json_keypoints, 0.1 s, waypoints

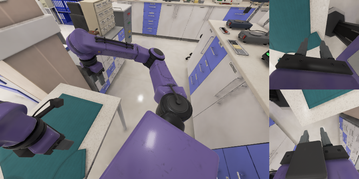R 461 -218 172, 0 0 -100, 98 18 0, 42. L 330 52 172, 0 0 -100, -98 -18 0, 42. Base. Head -53 52. Camera 95 -60 540, 37 -49 -79, -80 -60 0
{"right": {"points": [461.3, -217.5, 291.8, 430.5, -223.4, 171.8, 491.7, -212.2, 171.7]}, "left": {"points": [329.6, 52.1, 291.6, 299.1, 46.2, 171.5, 360.4, 57.6, 171.6]}, "base": [0.0, 0.0, 0.000], "head": [-0.932, 0.912]}

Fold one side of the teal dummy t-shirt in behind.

{"right": {"points": [460.4, -217.5, 291.3, 429.8, -223.2, 171.4, 491.0, -212.5, 171.3]}, "left": {"points": [329.0, 52.6, 291.7, 298.5, 47.0, 171.7, 360.0, 57.9, 171.8]}, "base": [-0.9, -0.1, 0.141]}
